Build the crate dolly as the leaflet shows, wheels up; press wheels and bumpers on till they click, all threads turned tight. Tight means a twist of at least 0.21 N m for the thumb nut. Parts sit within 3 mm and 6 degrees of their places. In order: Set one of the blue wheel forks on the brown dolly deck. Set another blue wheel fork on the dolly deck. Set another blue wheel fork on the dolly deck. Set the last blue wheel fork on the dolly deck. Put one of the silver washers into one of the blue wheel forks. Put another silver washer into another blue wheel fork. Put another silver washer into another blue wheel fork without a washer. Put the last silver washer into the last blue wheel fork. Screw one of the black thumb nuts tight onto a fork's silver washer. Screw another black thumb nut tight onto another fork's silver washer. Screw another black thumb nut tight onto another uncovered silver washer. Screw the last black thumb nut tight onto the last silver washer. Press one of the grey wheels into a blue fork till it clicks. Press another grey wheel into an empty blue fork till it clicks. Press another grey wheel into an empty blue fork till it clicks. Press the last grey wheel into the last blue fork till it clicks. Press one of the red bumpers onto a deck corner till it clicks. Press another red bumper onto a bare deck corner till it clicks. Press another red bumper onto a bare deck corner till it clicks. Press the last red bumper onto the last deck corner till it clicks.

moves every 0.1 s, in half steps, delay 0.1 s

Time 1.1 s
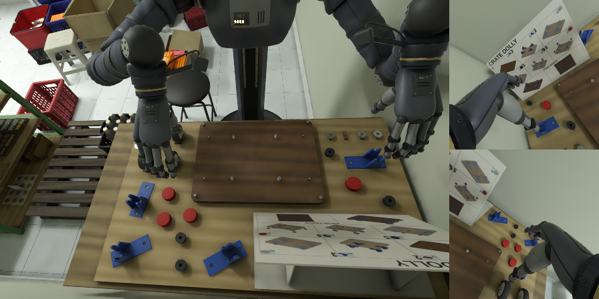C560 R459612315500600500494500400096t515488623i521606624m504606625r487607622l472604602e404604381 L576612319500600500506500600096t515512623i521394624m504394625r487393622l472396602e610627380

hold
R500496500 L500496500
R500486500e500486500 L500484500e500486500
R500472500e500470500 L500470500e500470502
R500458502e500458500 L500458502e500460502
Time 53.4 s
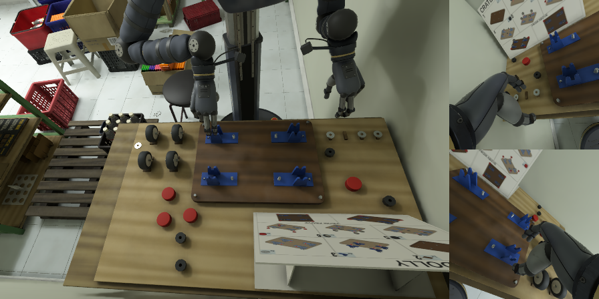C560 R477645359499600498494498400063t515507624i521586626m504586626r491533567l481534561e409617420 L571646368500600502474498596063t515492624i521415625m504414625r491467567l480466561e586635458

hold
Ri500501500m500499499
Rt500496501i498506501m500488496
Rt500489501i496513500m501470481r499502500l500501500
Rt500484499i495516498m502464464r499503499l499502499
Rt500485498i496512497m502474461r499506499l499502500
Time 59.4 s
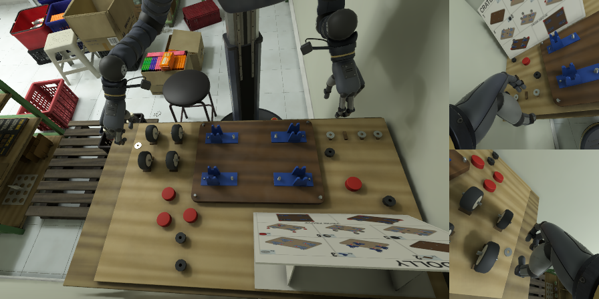C560 R402661359490599503479501402023t516521607i517573608m506543575r490540566l479539560e422618460 L571646368500600502474498596063t515492624i521415625m504414625r491467567l480466561e586635458

R502554500
hold
hold
hold
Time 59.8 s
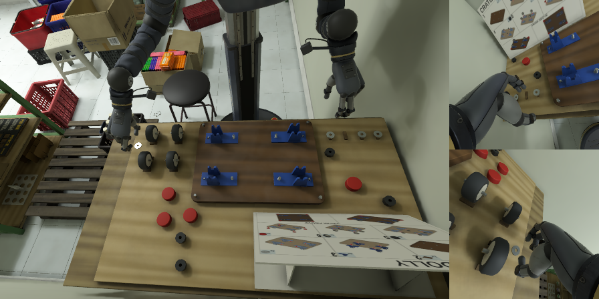C560 R402666359490599502479500402023t516521607i517573608m506543575r490540566l479539560e425620460 L571646368500600502474498596063t515492624i521415625m504414625r491467567l480466561e586635458

hold
R500518500
R500534500498500500500
R500536500
R500530500
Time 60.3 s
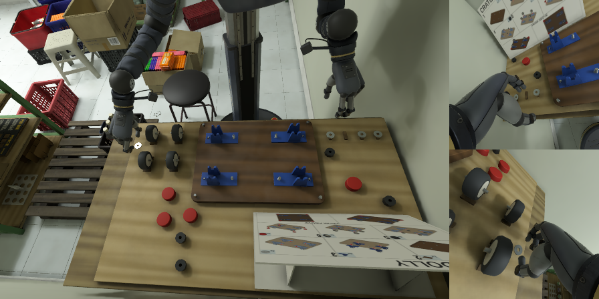C560 R402670359490600502479500402023t516521607i517573608m506543575r490540566l479539560e426621460 L571646368500600502474498596063t515492624i521415625m504414625r491467567l480466561e586635458

R500522500
R500512500
hold
R500502502
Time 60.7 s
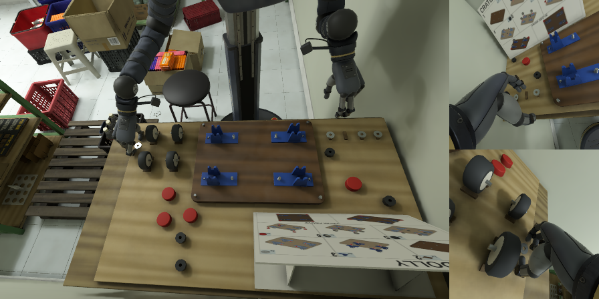C560 R402674359490599501479499402023t516521607i517573607m506543575r490540566l479539560e427621460 L571646368500600502474498596063t515492624i521415625m504414625r491467567l480466561e586635458

hold
hold
R500504500
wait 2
Rt501505500i501496501
hold
R502502502i501495501
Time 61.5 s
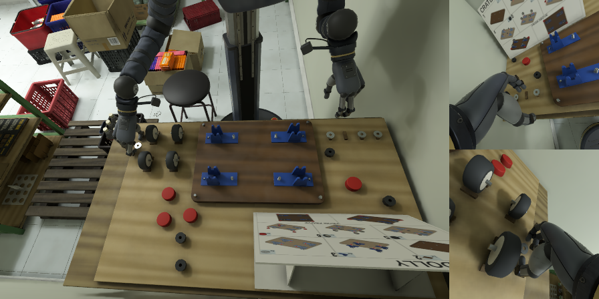C560 R401674359490599501479499402019t517524607i517572608m506543575r490540566l479539560e427621460 L571646368500600502474498596063t515492624i521415625m504414625r491467567l480466561e586635458

Rt500502500i500495500
R502502502i500495500
R500502502t500502500i500495500
Rt500502500i500495500
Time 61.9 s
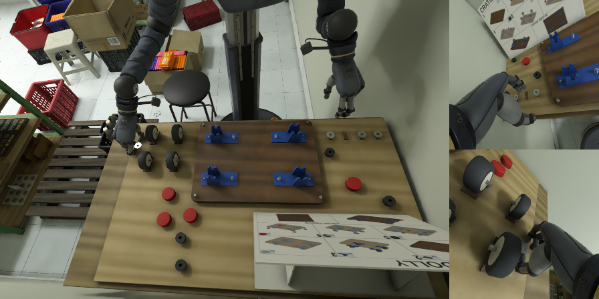C560 R402674359490599501479499402014t517526607i517567608m506543575r490540566l479539560e427621460 L571646368500600502474498596063t515492624i521415625m504414625r491467567l480466561e586635458

Rt501503500i501495500
Rt501503500i501495500
Rt500499500i500499500
Rt500501499i500498499m500500499r500500499l500500499
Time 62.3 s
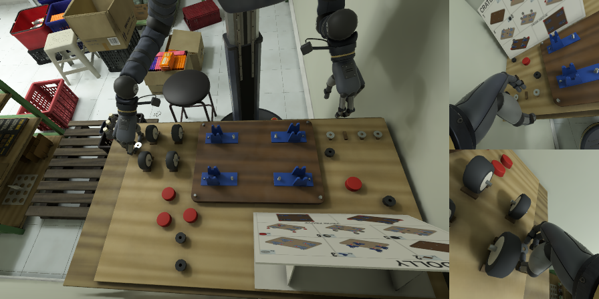C560 R402674359490599501479499402011t518528607i518564608m506543575r490540566l479539560e427621460 L571646368500600502474498596063t515492624i521415625m504414625r491467567l480466561e586635458

Rt500503498i501497498m500500497r500500497l501500497
R500500500
Rt500504499i500496499m500500497r500500497l501500497
Rt500503499m500500497r500500497l500500497
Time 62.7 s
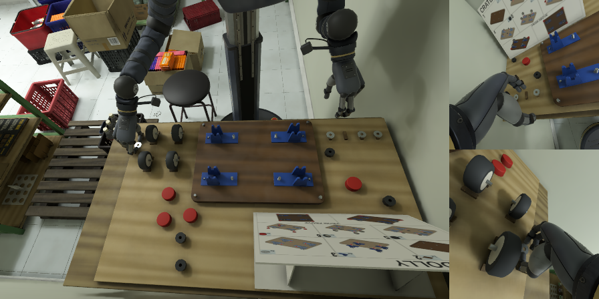C560 R402674359490599502479499402010t518529606i518564607m506543572r490540563l479539557e427621460 L571646368500600502474498596063t515492624i521415625m504414625r491467567l480466561e586635458

Rm500500497r500500497
Ri501496499m500500497r500500497l500501498
R500496500
R500470500m500500497r500501498l500501498
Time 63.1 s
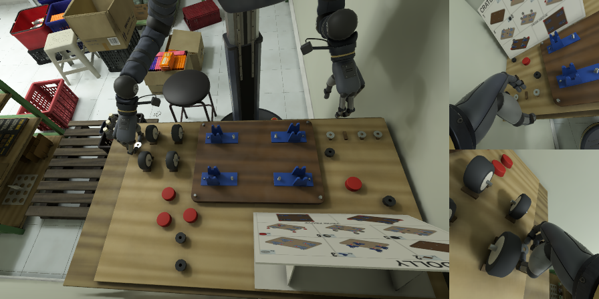C560 R402674359490599501479499402010t517529607i518564608m506543568r490540560l479540554e427621460 L571646368500600502474498596063t515492624i521415625m504414625r491467567l480466561e586635458

R500440500
R508416498500498500500
R518408491500494500500m500501498r499501499l500501499
R545422478502488500500
